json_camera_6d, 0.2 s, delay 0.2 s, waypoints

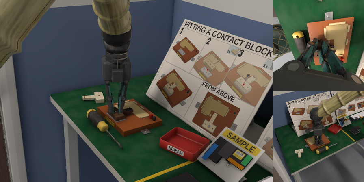R -63 41 1040, -4 91 42, 99 -3 15, 17. Base. Camera 529, 4 -91 -42
{"arm": {"position": [-0.063, 0.041, 1.040], "rotation": [-0.150, -0.419, 0.895, 0.988, -0.027, 0.153], "gripper": 0.017}, "base": [0.000, 0.000, 0.000]}

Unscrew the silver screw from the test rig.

{"arm": {"position": [-0.051, 0.043, 1.036], "rotation": [0.715, -0.270, 0.645, 0.698, 0.324, -0.639], "gripper": 0.017}, "base": [0.000, 0.000, 0.001]}
